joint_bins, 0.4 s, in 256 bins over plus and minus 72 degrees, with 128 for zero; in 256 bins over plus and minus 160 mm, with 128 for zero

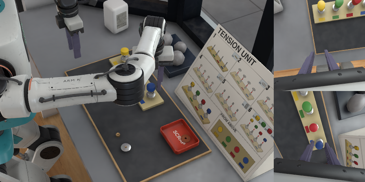R joints 92 15 -101 75 -85 80 167, 520 -56 79, 0 1 -100, 96 -29 0, 42. L joints 98 48 -98 136 -88 85 -84, 304 160 124, 0 0 -100, 14 -99 0, 42. Torso joints 287. Base. Camera 164 -927 1066, 22 64 -73, 95 -32 1

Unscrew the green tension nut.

131 128 130 129 130 131 127 84 128 128 128 128 128 128 128 84 128 128 128 128
